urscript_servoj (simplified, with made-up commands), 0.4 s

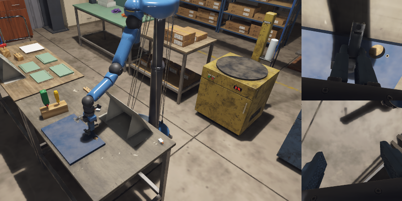R joints 74 4 100 0 -104 -74, 185 -580 116, 0 0 -100, 0 100 0, 94. L joints 61 35 45 0 -80 -17, 345 694 69, 1 1 -100, -69 72 0, 16. Torso joints 845. Base. Camera -23 1864 1166, -2 -81 -59, -100 0 4
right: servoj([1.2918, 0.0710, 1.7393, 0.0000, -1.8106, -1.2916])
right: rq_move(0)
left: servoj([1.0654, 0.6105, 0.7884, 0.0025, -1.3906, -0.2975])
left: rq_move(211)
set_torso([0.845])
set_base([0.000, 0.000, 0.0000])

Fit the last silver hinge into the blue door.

right: servoj([1.2928, 0.0698, 1.7413, 0.0002, -1.8110, -1.2926])
left: servoj([1.0987, 0.6100, 0.7872, 0.0032, -1.3879, -0.3348])
left: rq_move(254)
